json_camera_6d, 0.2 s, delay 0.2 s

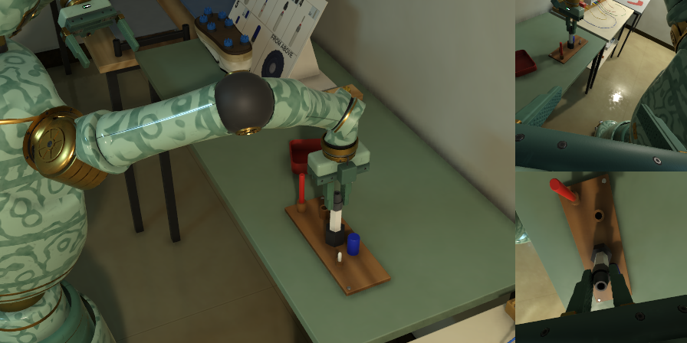R 158 58 1392, 3 78 62, 93 -26 28, 24. L -312 -251 1474, 54 82 -18, -75 38 -54, 110. Camera 1027, -3 -79 -62
{"right": {"position": [0.158, 0.058, 1.392], "rotation": [-0.374, -0.565, 0.735, 0.927, -0.255, 0.275], "gripper": 0.024}, "left": {"position": [-0.312, -0.251, 1.474], "rotation": [0.372, -0.426, -0.825, -0.754, 0.380, -0.537], "gripper": 0.110}}

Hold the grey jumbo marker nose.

{"right": {"position": [0.157, 0.059, 1.392], "rotation": [-0.177, -0.607, 0.775, 0.984, -0.130, 0.123], "gripper": 0.036}, "left": {"position": [-0.312, -0.251, 1.474], "rotation": [0.372, -0.426, -0.825, -0.754, 0.380, -0.536], "gripper": 0.110}}
